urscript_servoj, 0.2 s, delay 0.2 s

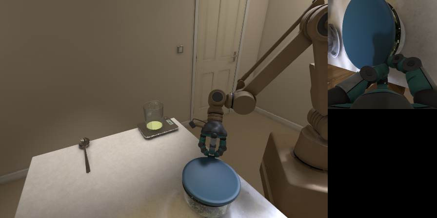R joints -4 22 146 41 89 90, 446 174 125, -3 65 -76, 5 -76 -65, 11, tips 0 3 110, 19 11 118, -20 11 118. Torso joints 145. Camera 442 723 582, 30 -84 -45, -95 -32 -3
servoj([-0.0778, 0.3819, 2.5481, 0.7072, 1.5499, 1.5778])
rq_move(234)
set_thumb([0.000, 0.003, 0.110])
set_index([0.019, 0.011, 0.118])
set_middle([-0.020, 0.011, 0.118])
set_torso([0.145])

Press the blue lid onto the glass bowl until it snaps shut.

servoj([-0.0553, 0.4516, 2.6133, 0.7310, 1.5726, 1.5677])
rq_move(255)
set_index([0.004, 0.002, 0.105])
set_middle([-0.005, 0.002, 0.106])
